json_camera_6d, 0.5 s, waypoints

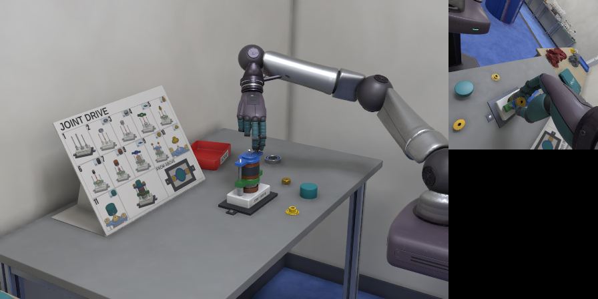R 90 -16 1753, 0 94 35, -1 35 -94, 17, tips 15 30 124, 24 61 126, 6 62 126, -10 42 56, -22 42 51. Base. Camera 749, 0 -94 -35
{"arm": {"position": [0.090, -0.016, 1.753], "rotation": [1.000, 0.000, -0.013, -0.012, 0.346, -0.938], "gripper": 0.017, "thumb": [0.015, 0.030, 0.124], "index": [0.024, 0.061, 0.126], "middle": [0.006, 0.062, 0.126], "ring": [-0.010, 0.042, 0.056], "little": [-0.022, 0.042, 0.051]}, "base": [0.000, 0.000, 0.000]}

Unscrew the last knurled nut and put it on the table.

{"arm": {"position": [0.096, -0.042, 1.762], "rotation": [0.983, 0.059, -0.176, -0.186, 0.339, -0.922], "gripper": 0.002, "thumb": [0.015, 0.041, 0.121], "index": [0.023, 0.056, 0.124], "middle": [0.006, 0.056, 0.124], "ring": [-0.010, 0.042, 0.056], "little": [-0.021, 0.041, 0.052]}, "base": [0.000, 0.000, 0.000]}
